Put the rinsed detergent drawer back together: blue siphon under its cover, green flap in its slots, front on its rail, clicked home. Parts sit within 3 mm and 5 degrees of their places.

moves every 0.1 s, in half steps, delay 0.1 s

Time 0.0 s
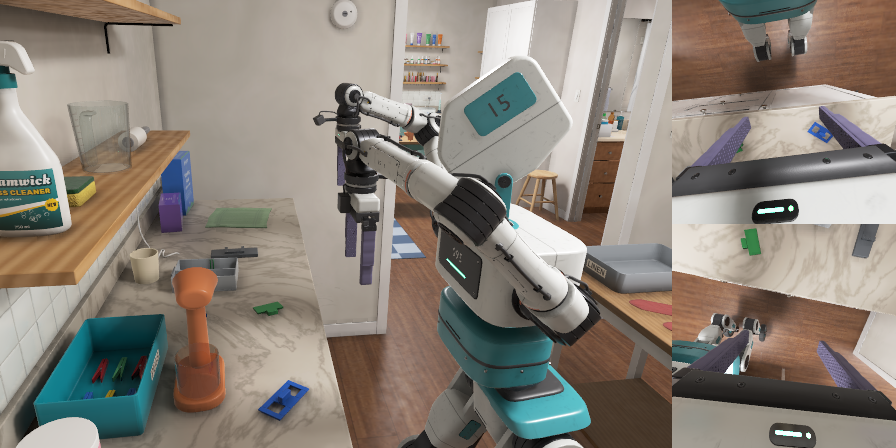C520 R509597582500600500481500598128e572556612 L513612484500600500519500402128e550557420

hold
B500500498
B500500493
B500500485
B500500478
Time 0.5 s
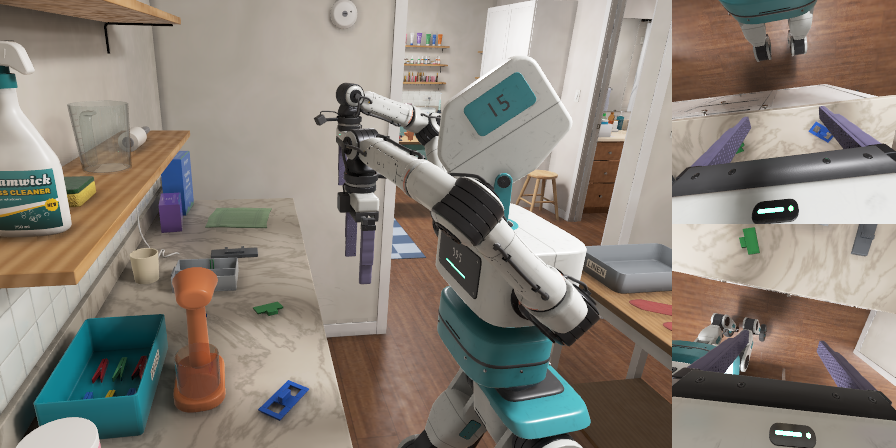C520 R510597584500600500483500599128e575556612 L513612486500600500517500401128e548557421

R501500502 B500500471
B500500464
L501500502 B500500457
B500500451
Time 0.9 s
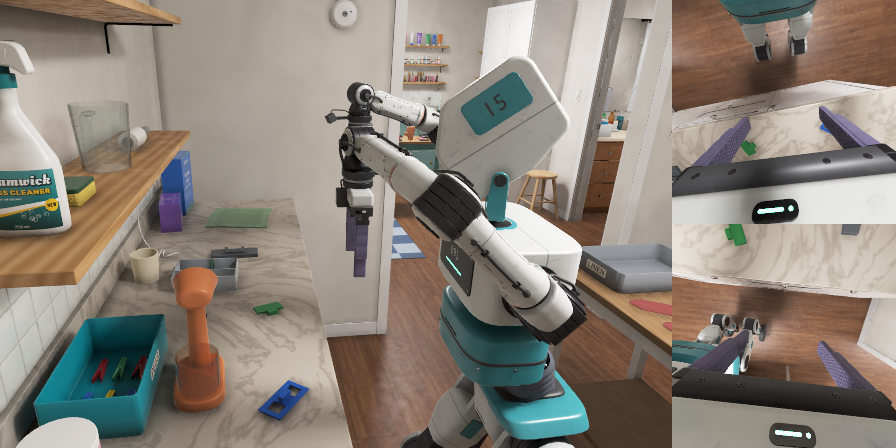C520 R520597594500600500494500600128e587556615 L512612496500600500506500400128e540557428

B500500446
R503500501 B500500441
B500500435
B500500431
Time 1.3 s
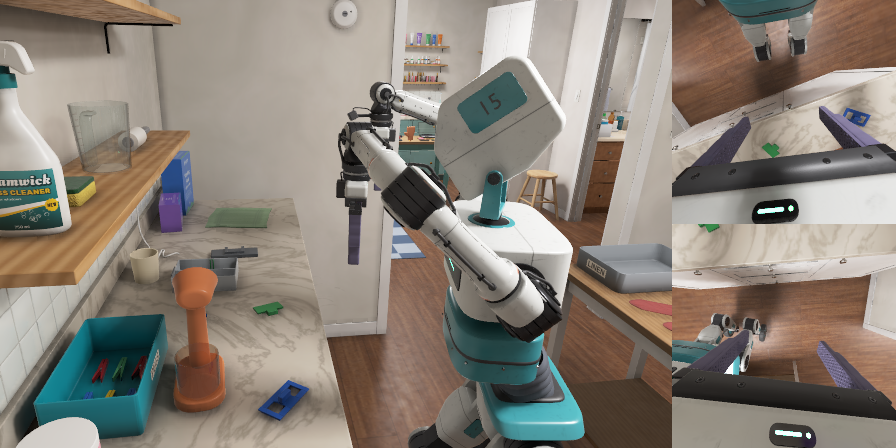C520 R539597608500600500512500599128e608557616 L513612513500600500488500401128e528557441

L501500502 B500500427
B500500424
B500500421
B500500420
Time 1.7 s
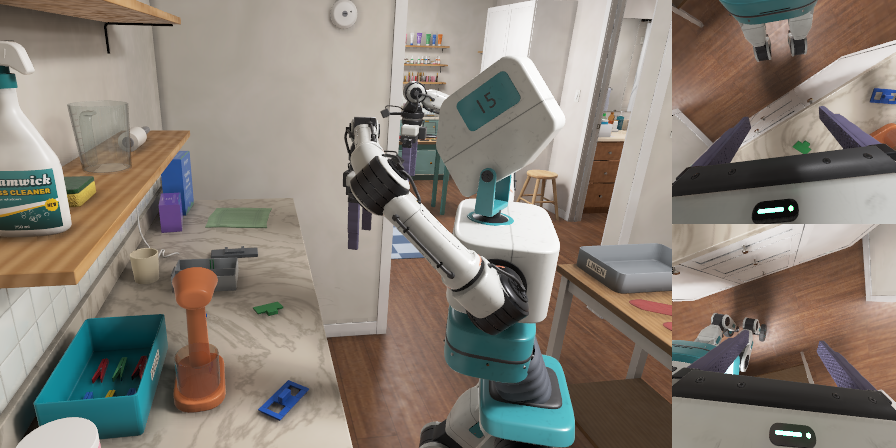C520 R566597620500600500535500594128e635557613 L518612534500600500465500406128e517557460

B500500418
B500500417
B500500417
B500500418
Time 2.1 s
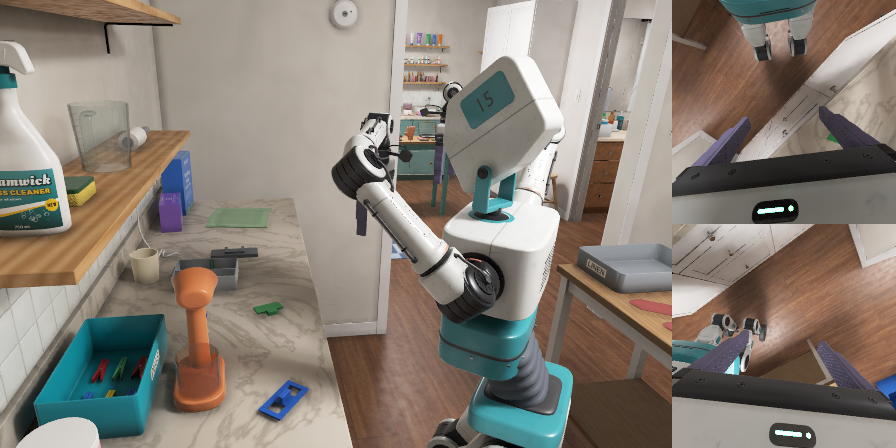C520 R597597626500600500557500582128e663557601 L530612555500600500443500418128e510557483

B500500420
B500500422
B500500424
B500500427
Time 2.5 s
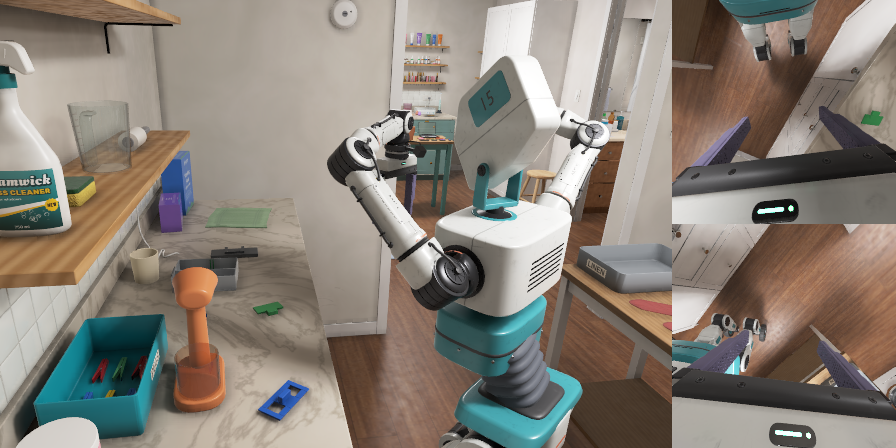C520 R628597624500600500575500566128e686557584 L546612571500600500425500434128e509557507

B500500430
B500500435
B500500440
L498500501 B500500445
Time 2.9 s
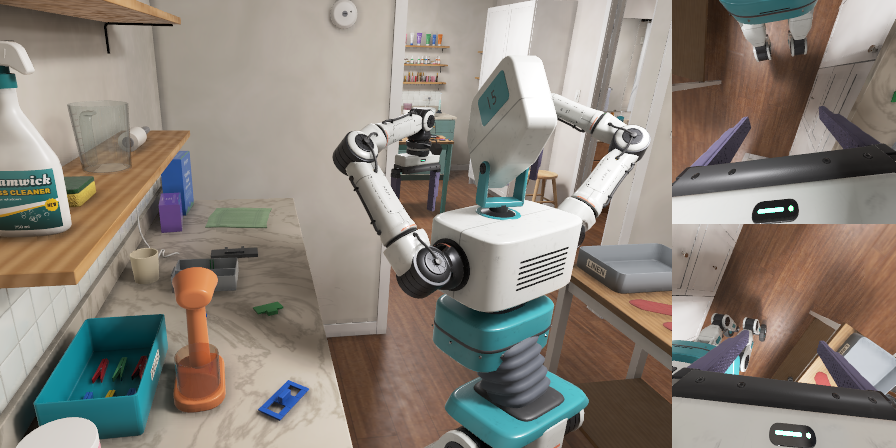C520 R653597617500600500587500549128e701557566 L561612582500600500413500451128e512557526

B500500451
B500500457
R498500501 B500500464
B500500471
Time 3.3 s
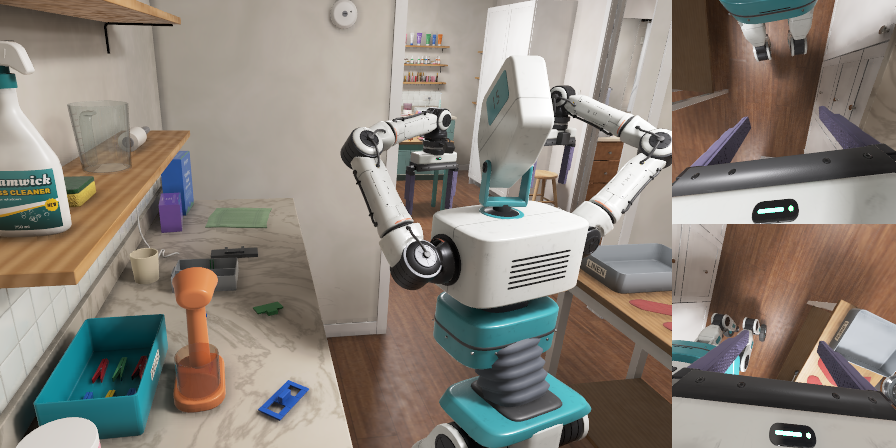C520 R668597609500600500593500537128e709557553 L573612587500600500407500463128e517557538

B500500478
B500500484
R498500501 L497500499 B500500492
B502500498
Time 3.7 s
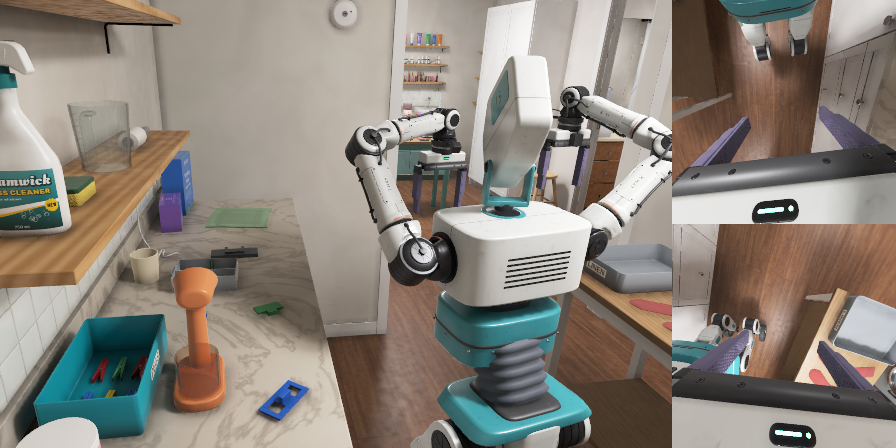C520 R673597606500600500595500532128e712556547 L577612588500600500405500468128e519557543

B506500501
B513500501
B521500500
B528500500
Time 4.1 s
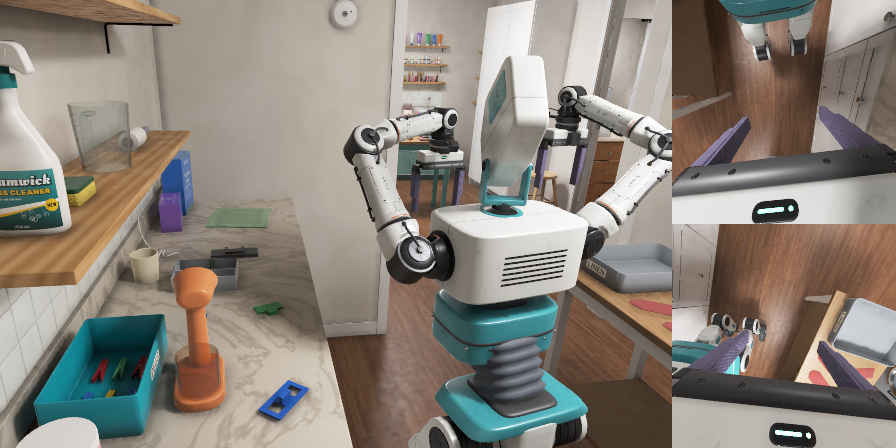C520 R671597611500600500595500533128e710556553 L575612593500600500405500467128e517557547

B534500501
B540500501
B546500501
B551500501
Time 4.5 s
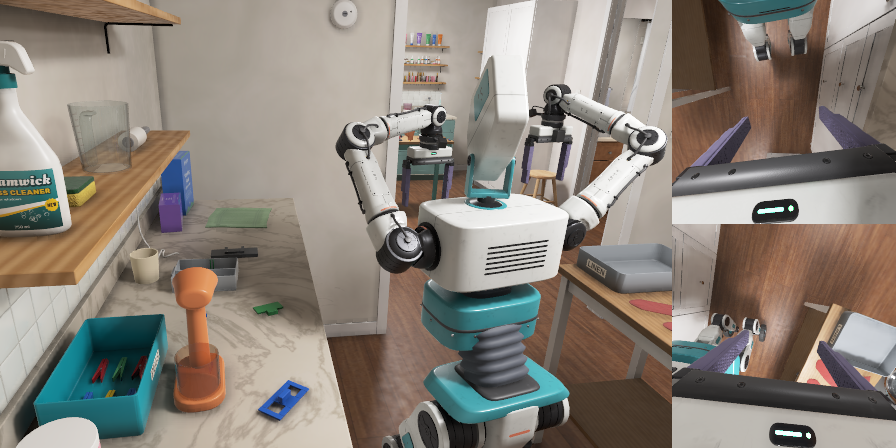C520 R665597628500600500594500533128e704556569 L569612609500600500406500467128e511557563

B555500502
B560500502
B564500502
B566500502
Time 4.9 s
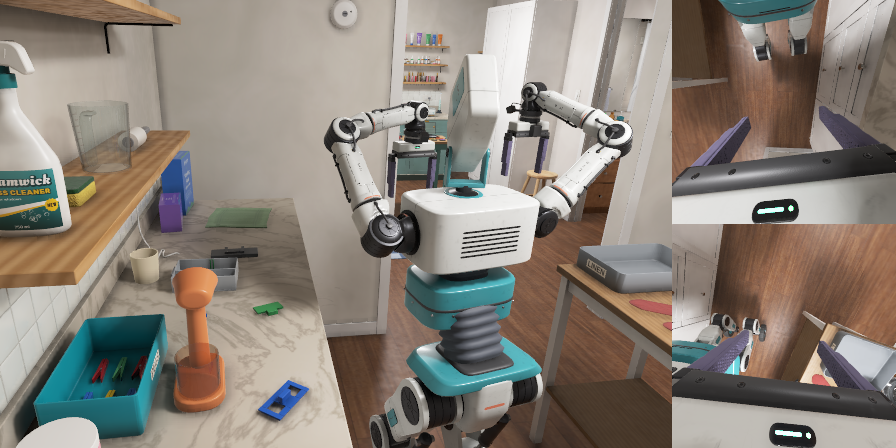C520 R656597653500600500594500533128e695556594 L560612634500600500406500467128e502557588

B568500502
B570500502
B571500502
B571500502
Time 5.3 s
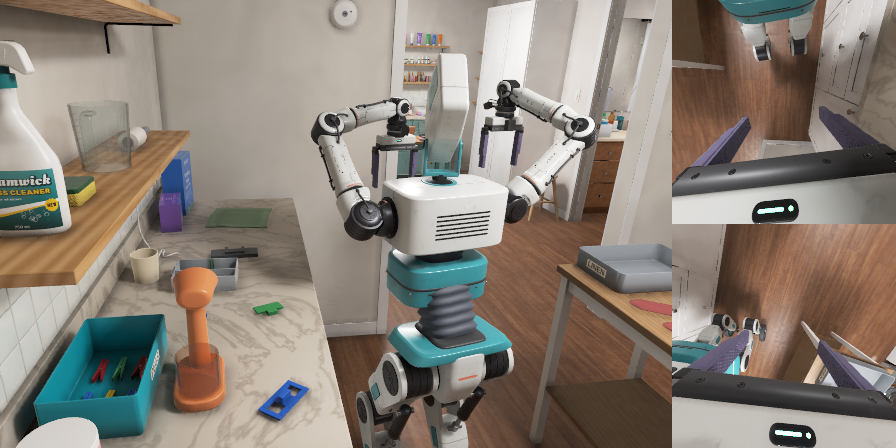C520 R645597682500600500594500534128e684556624 L549612663500600500406500466128e491557616

B571500502
B570501502
B568501501
B565500501
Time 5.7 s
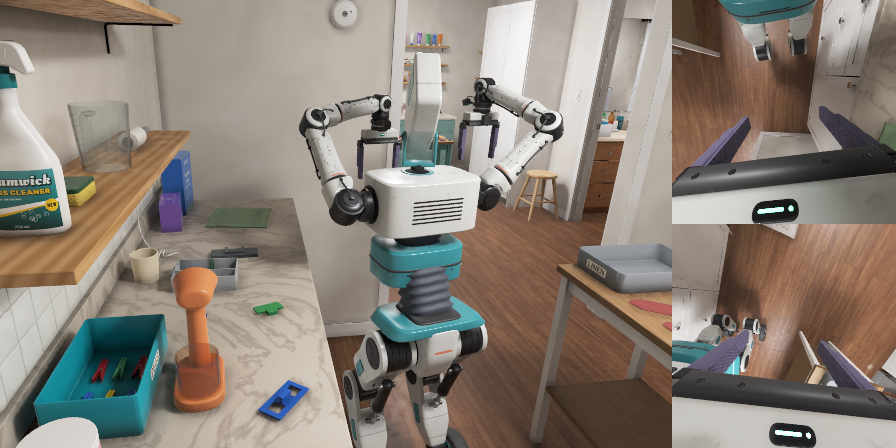C520 R634597712500600500594500535128e673556654 L538612692500600500406500465128e480557644

B561500502
B558500502
B554500502
B548500501
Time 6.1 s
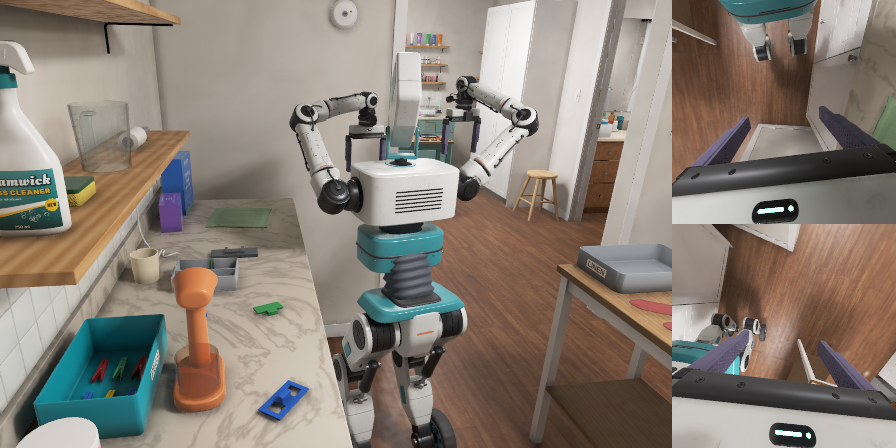C520 R624597736500600500594500535128e664556679 L528612716500600500406500465128e471557668

B543500501
B537500501
B531500501
B524500501
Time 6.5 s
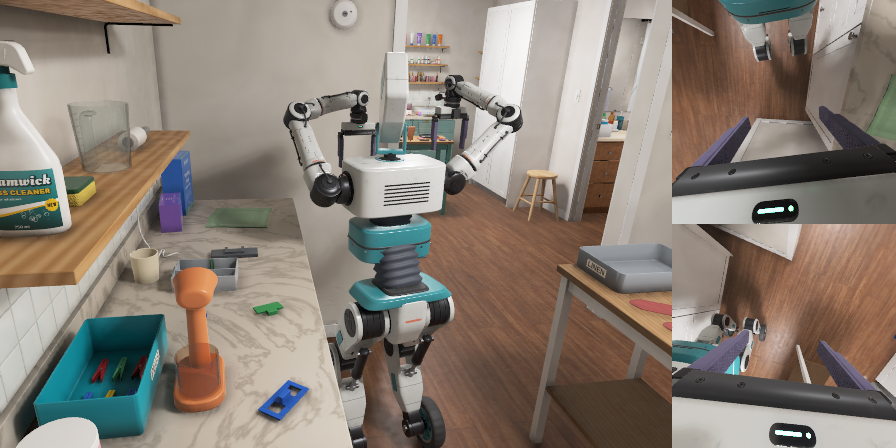C520 R618597752500600500594500535128e658556695 L522612732500600500406500465128e465557684

B517500500
B510500500
hold
B501500505
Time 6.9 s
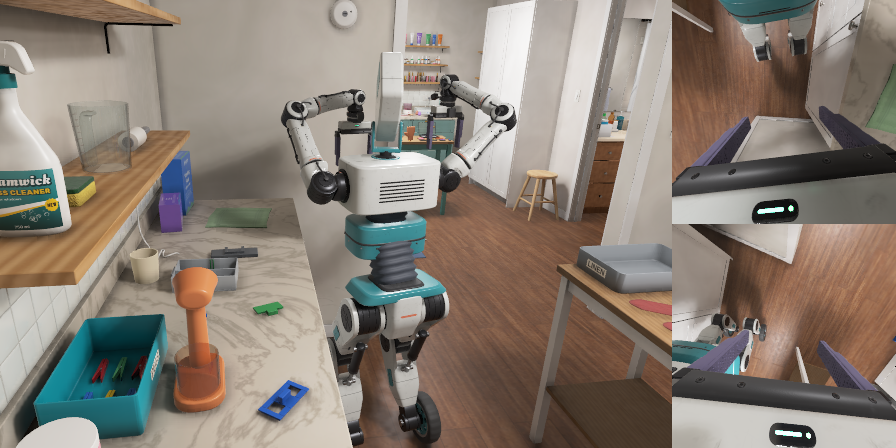C520 R616597757500600500594500535128e656556699 L520612736500600500406500465128e463557689

B500500511
B500500519
B500500526
R498500501 B500500533
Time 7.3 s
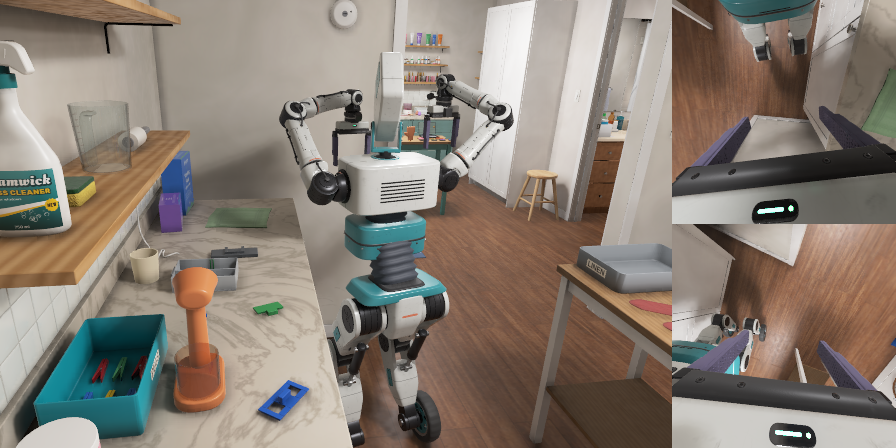C520 R610597760500600500591500540128e653556705 L516612734500600500409500460128e461557684

B500500540
B500500547
L497500499 B501500553
B501500558
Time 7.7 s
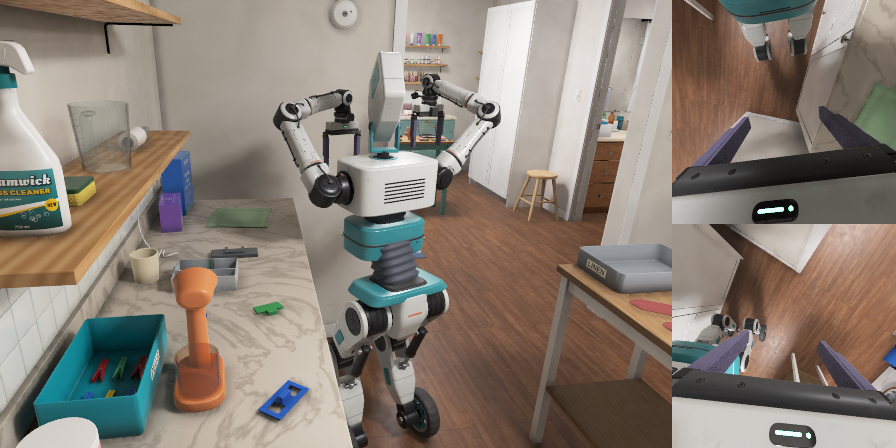C520 R594597768500600500585500553128e644556719 L504612728500600500415500447128e457557671

R498500501 B500500563
B499500568
B500500572
B500500575
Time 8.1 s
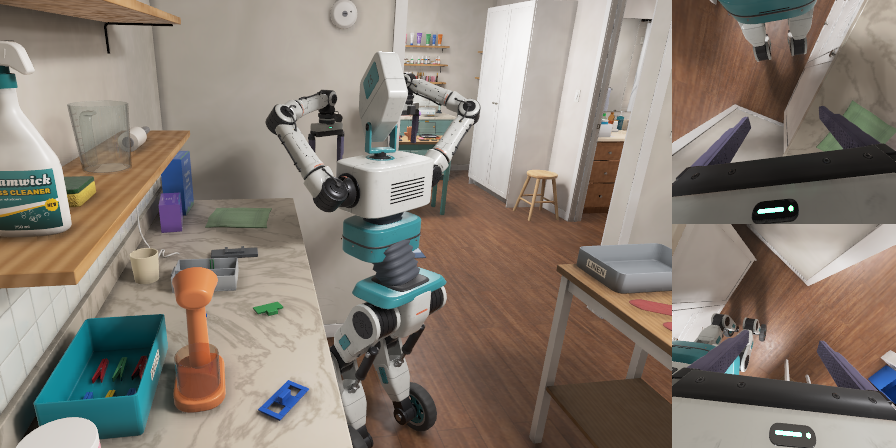C520 R568597774500600500572500569128e627556736 L488612717500600500428500431128e454557651

R498500501 B500500578
B500500580
B500500581
B500500582
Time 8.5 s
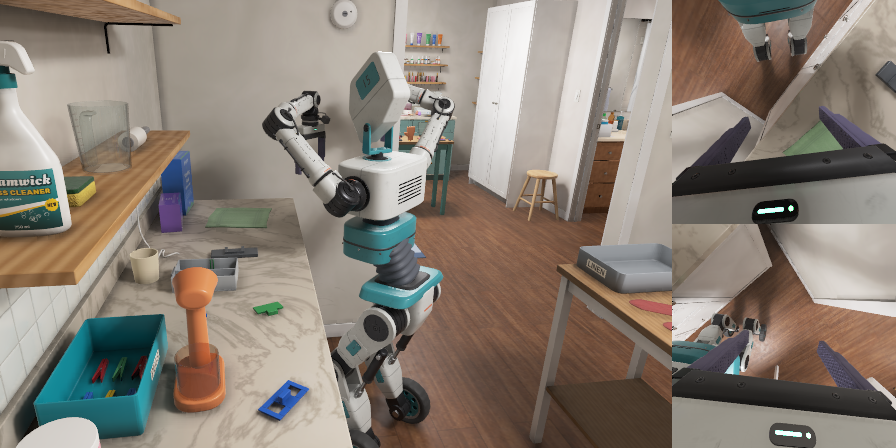C520 R537597774500600500553500585128e604556752 L473612700500600500447500415128e456557627

B500500583
B500500582
B500500581
B500500579
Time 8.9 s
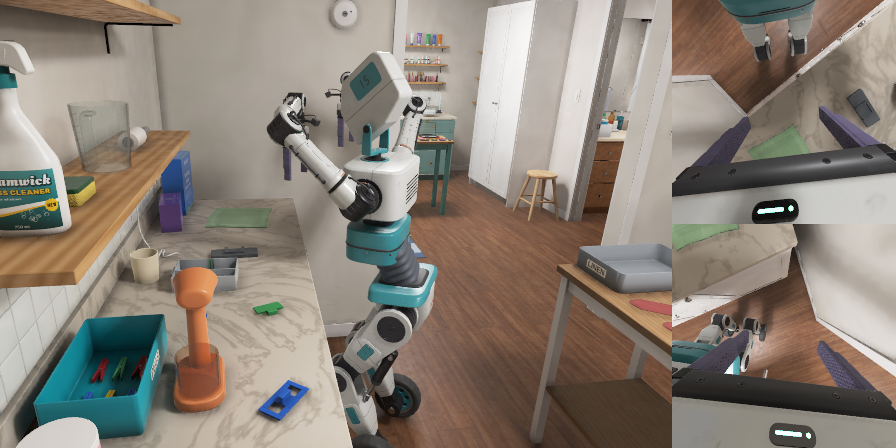C520 R506597767500600500531500595128e576556762 L463612678500600500469500405128e465557604

B500500576
B500500573
B500500569
B500500565
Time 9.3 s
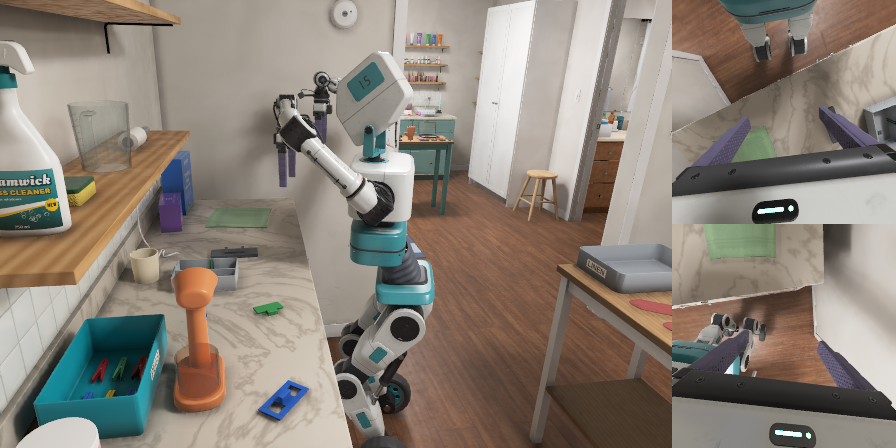C520 R480597753500600500508500600128e549556765 L458612658500600500492500400128e477557586

B500500560
B500500555
B500500549
R503500501 B500500542
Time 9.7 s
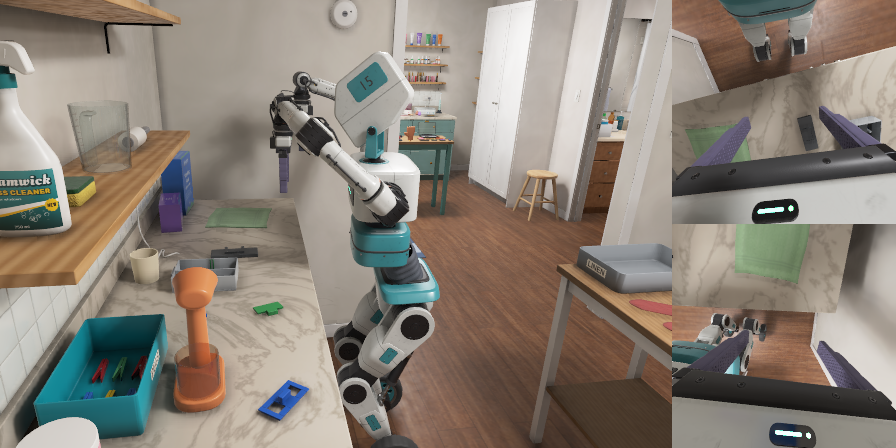C520 R463597740500600500491500600128e530556763 L458612642500600500509500400128e488557574

B500500535
R501500502 L501500502 B500500528
B500500522
B500500514
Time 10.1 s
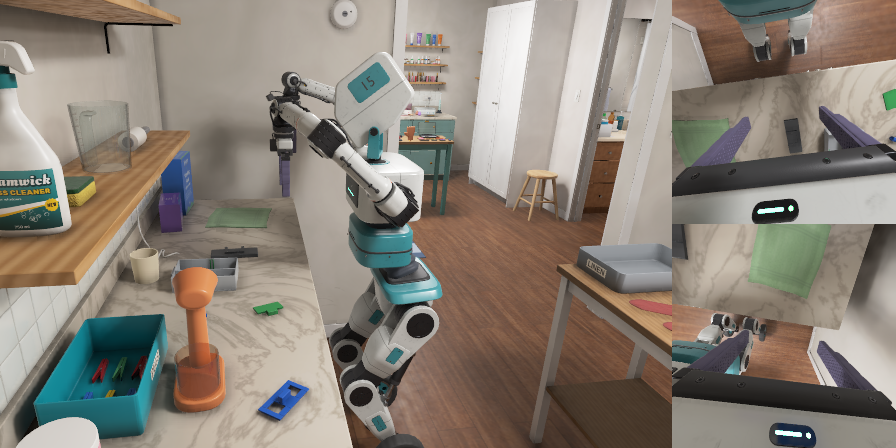C520 R456597732500600500482500598128e519556760 L459612633500600500518500402128e495557569

R501500502 B500500507
hold
hold
hold
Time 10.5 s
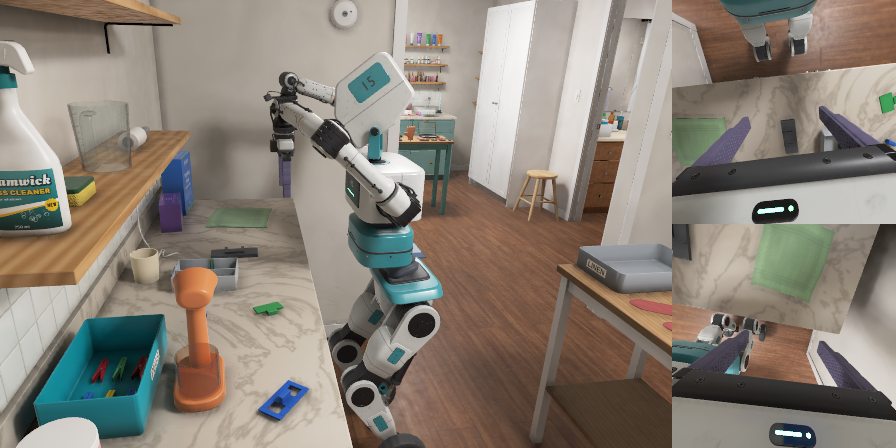C520 R455597731500600500481500598128e518556760 L459612632500600500519500402128e496557568

hold
R488502492499500507500 L495502489500506500472
R472508482497500517500 L490506474498514501500
R450518467495500528500 L482514449496526500500
R430528457491500539500 L474520426494538501500
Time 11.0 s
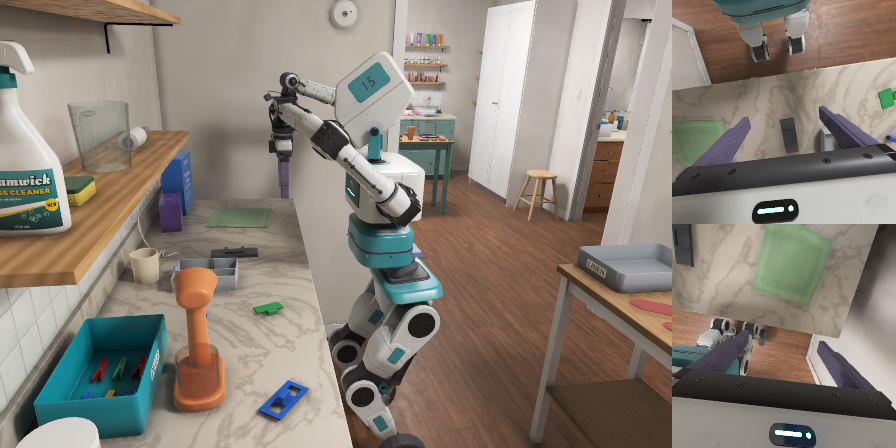C520 R450598728491600499481500598128e519558762 L458613628500600499511499401109e496559564

R423534451489500544500 L465526406492550501500e500528445
R427536454491500543500 L460528395489558500500e505530443
R448528466492500532500 L459528389489560500500e505534443
R469520479496500519500 L457530388488560499500e506538445
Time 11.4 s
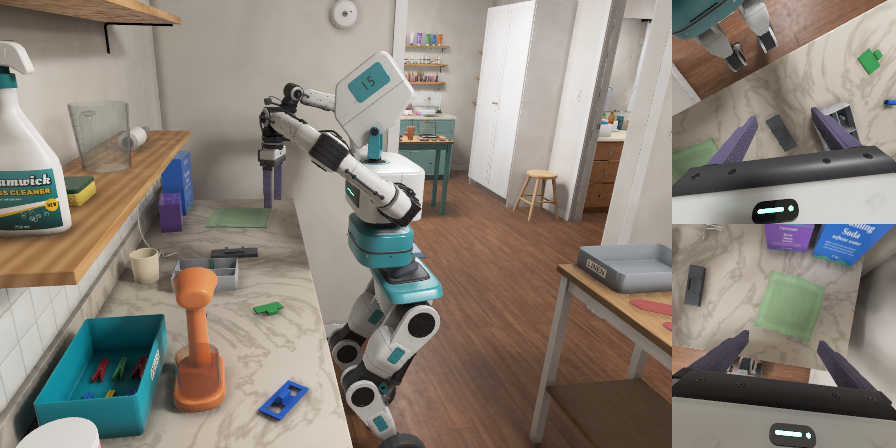C520 R435606718462592493481500598128e519563766 L450619608498600493473493404100e496566552

R487510490498500510500 L457532388488560497500e507538451
L459532389486560498500e511534456
R500500500 L459532389486560498500e513532459
L457534390487558495500e512532462
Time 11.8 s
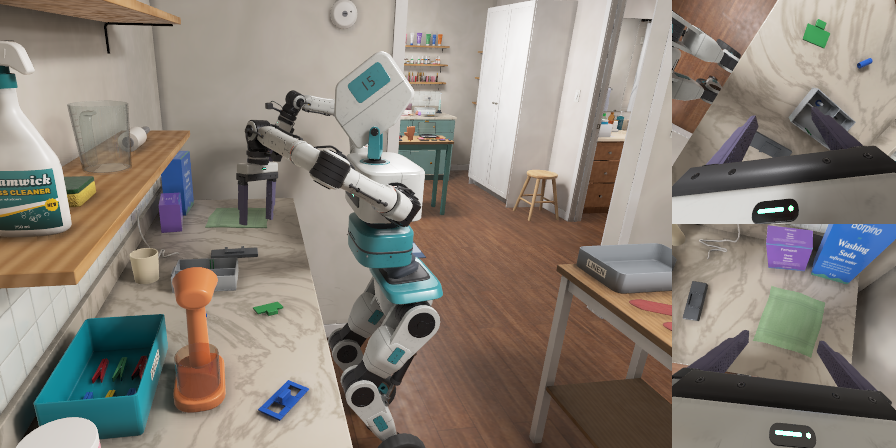C520 R432607717456589492481500598128e519565767 L440626583495599486433486427100e498574541

L457536390486558493500e510530467
L457538390486560493500e509528472
L458538392486558493500e509528476
L458538392485558491500e507524482
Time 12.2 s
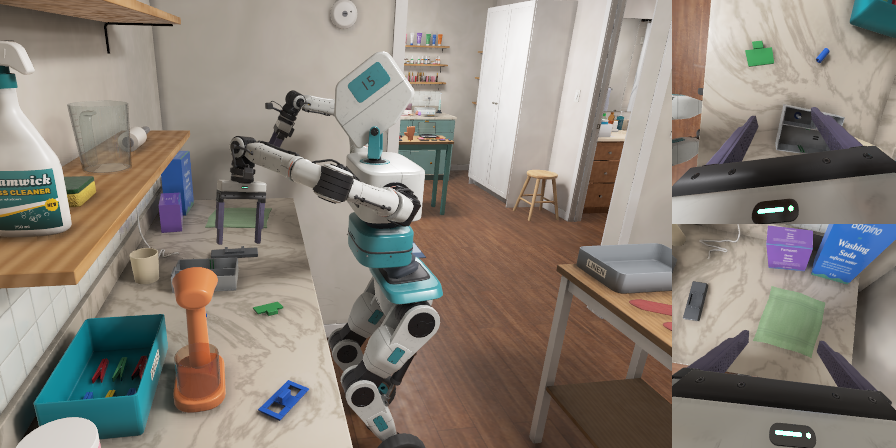C520 R432607717456589491481500598128e519565767 L430634559493598480408486464100e500581535

L456538392485558491500
L457538394485556491500
L461540397484554489500
L461542403484552489500
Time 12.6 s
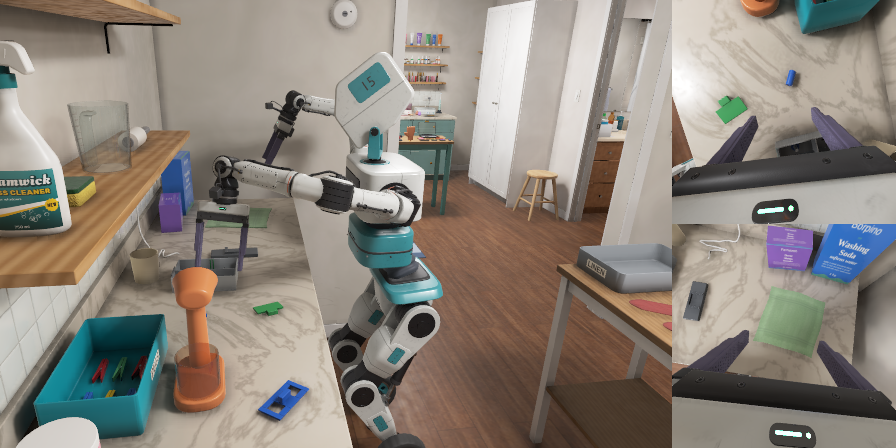C520 R432607717456589491481500598128e519565767 L421642535490596473401492507100e499587532

L468546422488542492500
L475548443491530495500
L484546470495518498500
L492540488497508499500
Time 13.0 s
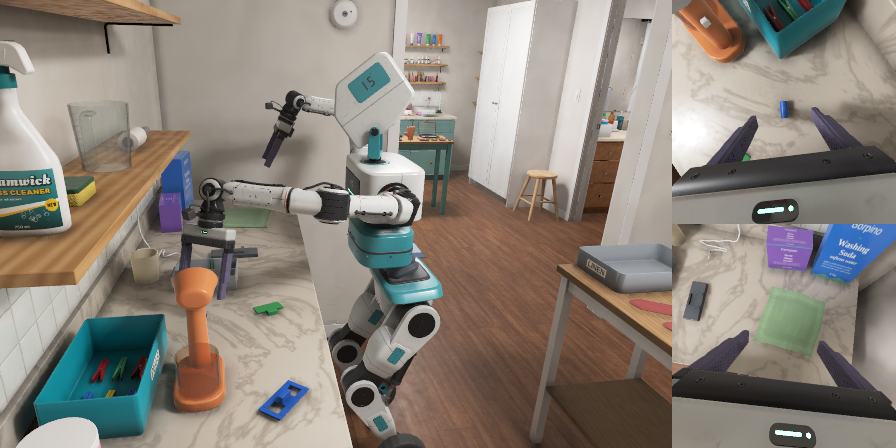C520 R432607717456590492481500598128e519565767 L415653520488594469406500534100e498593532

L497530497e497508499
L498518501e502500499
hold
hold
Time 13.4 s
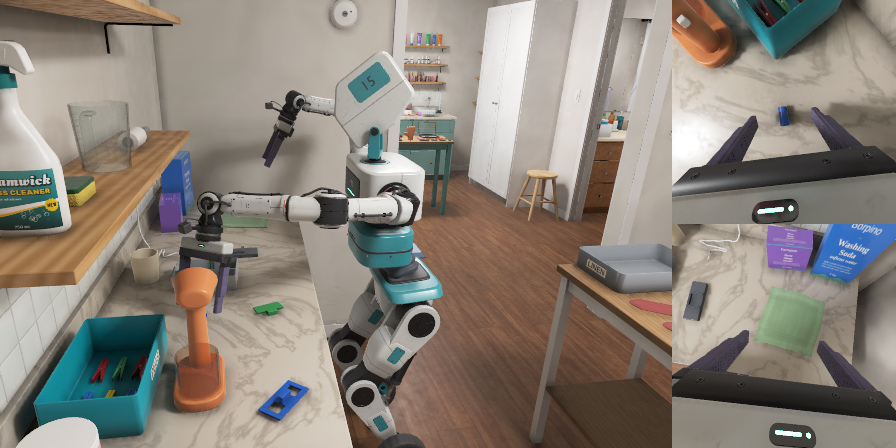C520 R432607717456590492481500598128e519565767 L415659519488594468407500536100e497594532

L500500500
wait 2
L502506499
L502514499
L502522499
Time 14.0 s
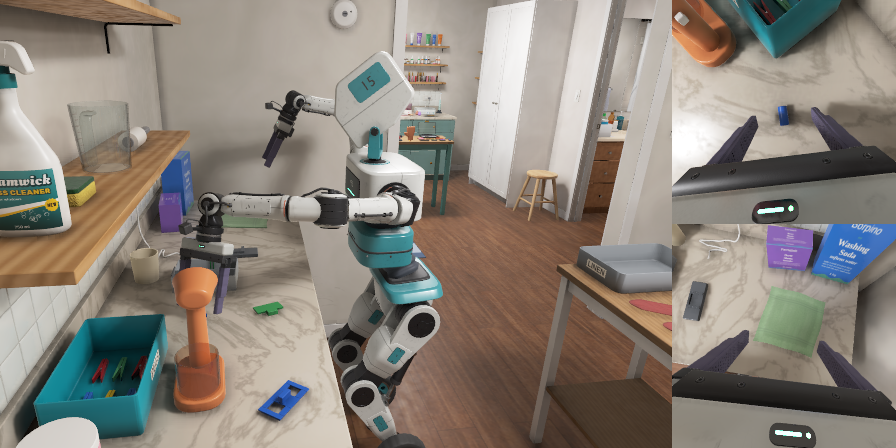C520 R432607717456590492481500598128e519565767 L415659519488594468407500536100e498595531

L502526499498498501500
L501526497
L500522496500500500500
L498518496
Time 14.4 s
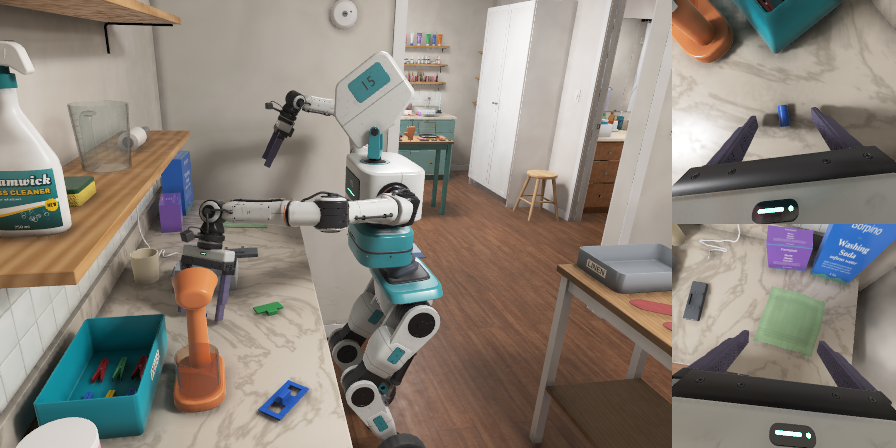C520 R432607717456590492481500598128e519565767 L415665519488594468406500535100e498597531

L499512498
hold
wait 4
L499504498500502500460
L499502498500504500460
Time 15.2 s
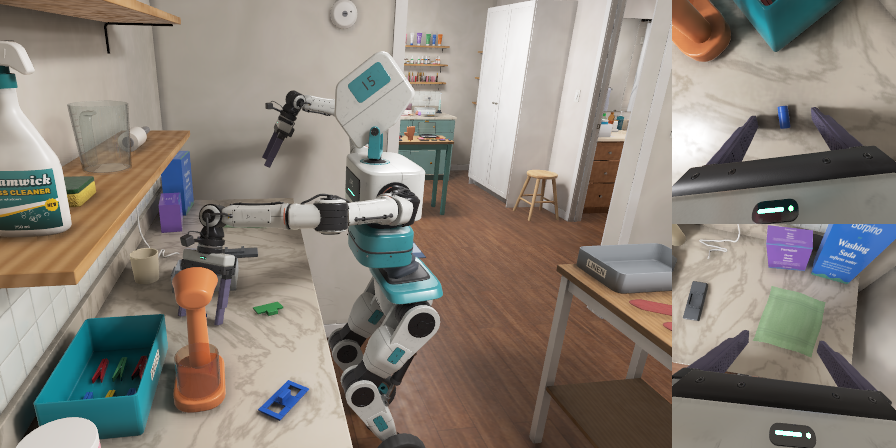C520 R432607717456589491481500598128e519565767 L415666518488594468407500536100e498598531

L500502500500504500460
hold
L500502500500500500460
L500502500500500500460
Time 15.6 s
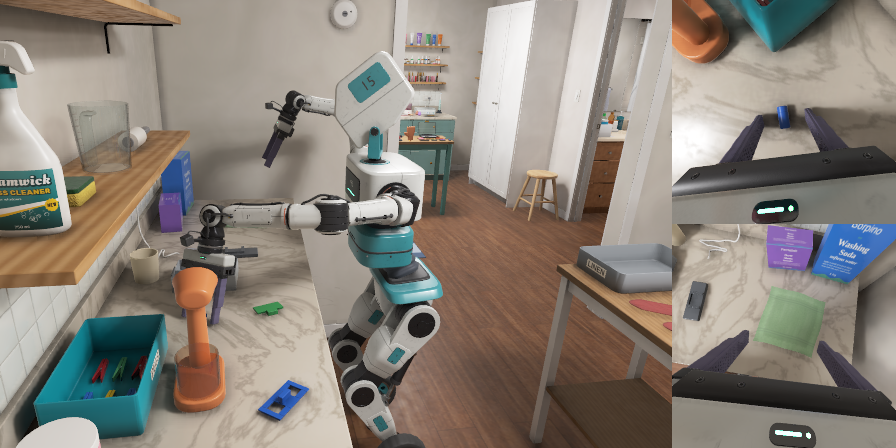C520 R432607717456590491481500598128e519565767 L415666518487594468407500538055e498598530

L500502500500500500460
L499502498500500500473
hold
L500500500
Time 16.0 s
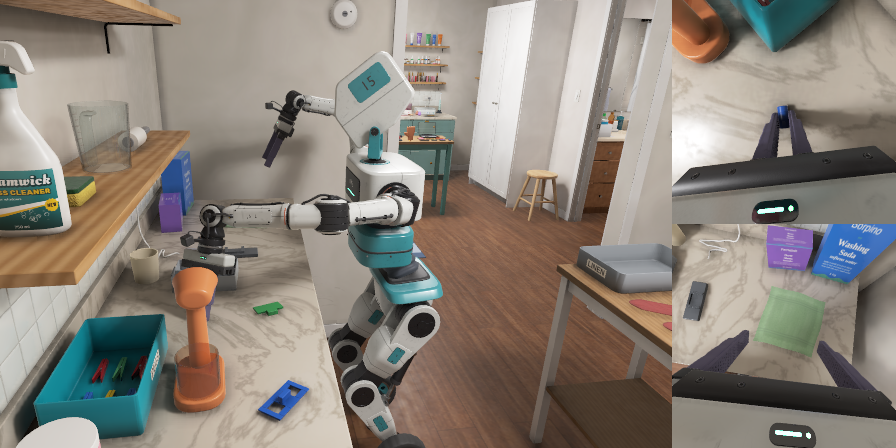C520 R432607717456590492481500598128e519565767 L415666518487594468407500537018e498598530

L500492500
L502480499502498499500
L514466498503488501500
L529460496504476500500
L551464492506458499500
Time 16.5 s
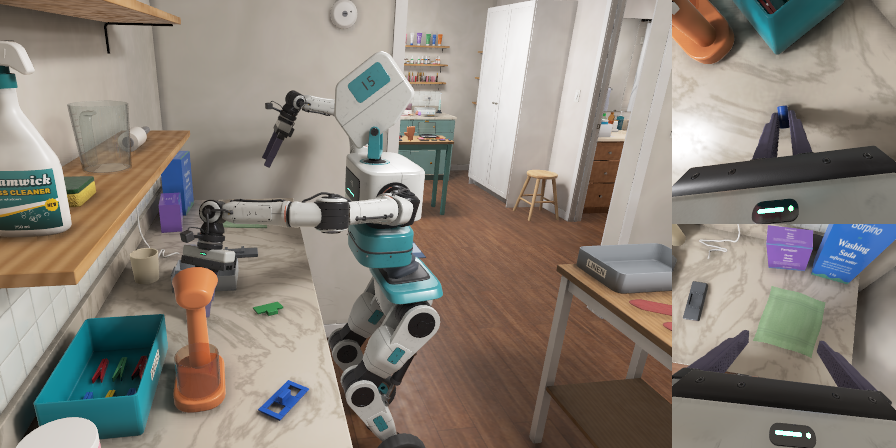C520 R432607717456590492481500598128e519565767 L417661518489594468405499531018e500595529

L570472491509442500500e527482481
L582482488509430500500e534484478
L588490487508424499500e536490477
L593498487505422496500
